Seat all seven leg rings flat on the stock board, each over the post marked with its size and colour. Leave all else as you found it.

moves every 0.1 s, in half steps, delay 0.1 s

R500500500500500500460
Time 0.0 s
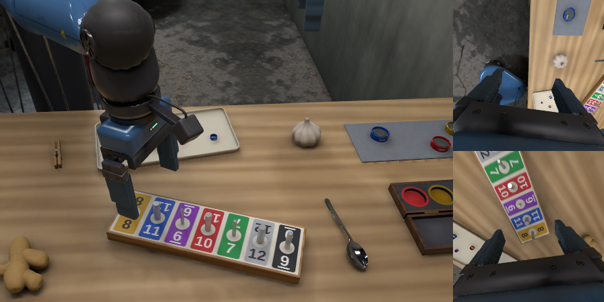C543 R480616347508599493457497410094e422566410 L544591434506600494495494400094e488560492

R500500500498478501460
R500498500495446504460
R499498503494428507500
R500498504494422507472
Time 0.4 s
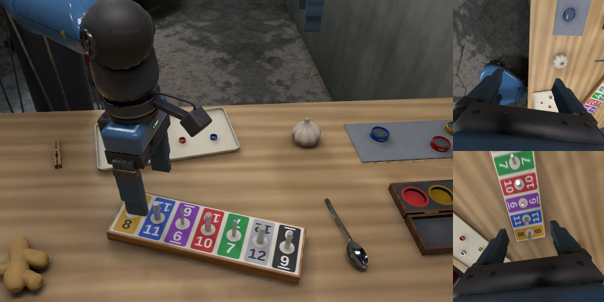C543 R480616347507599493490493401064e422566410 L544591434506600494495494400094e488560492

R500498506494420507500
R501496508493420509500
R500496511493418509500
R500494513492418512500
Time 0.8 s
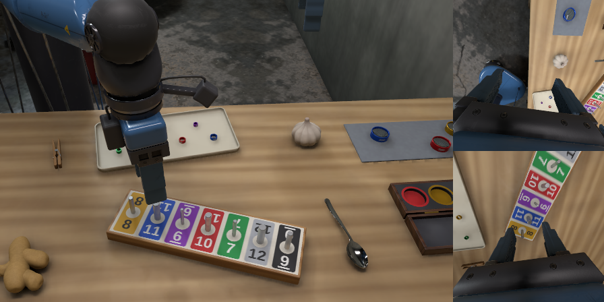C543 R480615349506599492551490415050e421566411 L544591434506600494495494400094e489560492

R500492517492416514500
R501490521493414515500
R500488523492414518500
R500486528491412521500
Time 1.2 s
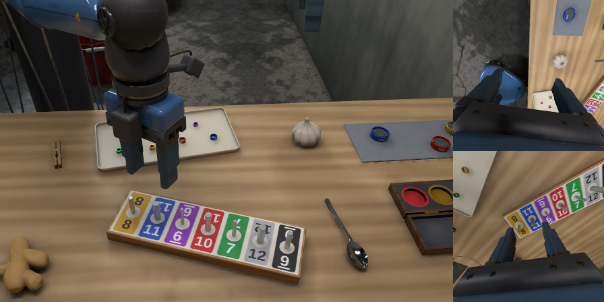C543 R480613353501599487593495465050e421567414 L544591434506600494495494400094e489560492

R498484533490412523500
R496484536490410525500
R494484536492408529500
R493484537490406531500
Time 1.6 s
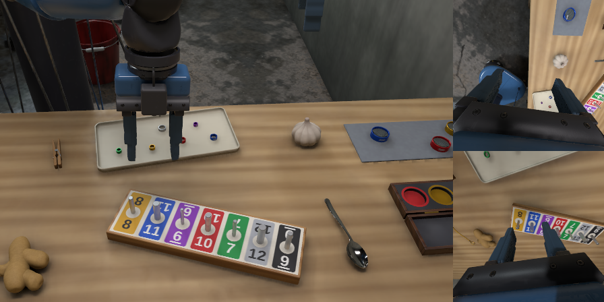C543 R479610361494597478593514533050e419568420 L544591434506600494495494400094e489560492

R493486539490406536500
R491488540489404538500
R490492540490404542500
R489496538489404545500
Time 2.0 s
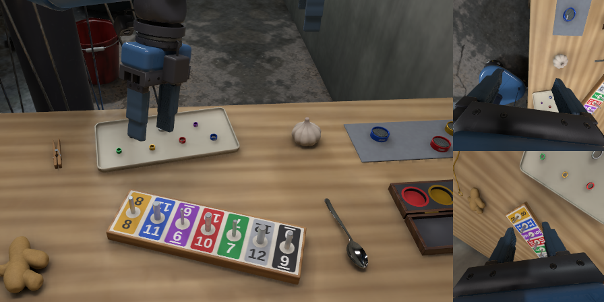C543 R477607370488592462540539583050e414570426 L544591434506600494495494400094e489560492

R488504537488404547500
R490510536485406551500
R489518534484406553500
R490524531484406555500
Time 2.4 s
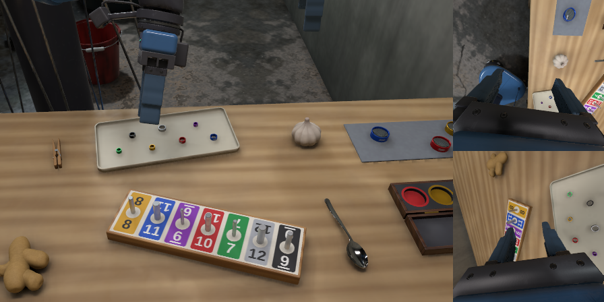C543 R475609378489581443459548577050e404571431 L544591434506600494495494400094e489560492

R492528529483410558500
R494532528482414560500
R495532526482416560500
R496532523481420563500
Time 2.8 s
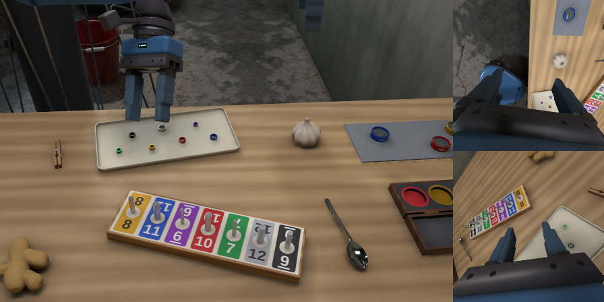C543 R473616384499569428405522523050e394570432 L544591434506600494495494400094e489560492

R499528520482440548500
R500522517484466521500
R499518513489482504500
R498512507494490500500
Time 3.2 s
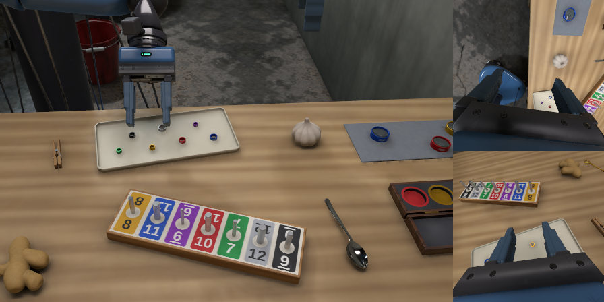C543 R473621388509560420401500490050e390570431 L544591434506600494495494400094e489560492

R500506504496494500500
hold
hold
R499502498500502500475
